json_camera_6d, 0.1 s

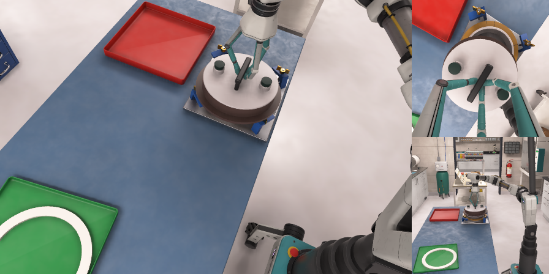R 103 -171 830, -10 51 85, 92 38 -12, 6, tips 0 -13 198, 4 7 197, -4 6 197. Base. Camera 794, 10 -51 -85
{"arm": {"position": [0.103, -0.171, 0.830], "rotation": [0.387, -0.769, 0.509, 0.916, 0.383, -0.118], "gripper": 0.006, "thumb": [0.000, -0.013, 0.198], "index": [0.004, 0.007, 0.197], "middle": [-0.004, 0.006, 0.197]}, "base": [0.000, 0.000, 0.000]}

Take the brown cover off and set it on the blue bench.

{"arm": {"position": [0.077, -0.115, 0.790], "rotation": [0.387, -0.768, 0.511, 0.916, 0.383, -0.118], "gripper": 0.027, "thumb": [0.000, 0.012, 0.188], "index": [-0.020, -0.012, 0.182], "middle": [0.021, -0.012, 0.183]}, "base": [0.000, 0.000, 0.000]}
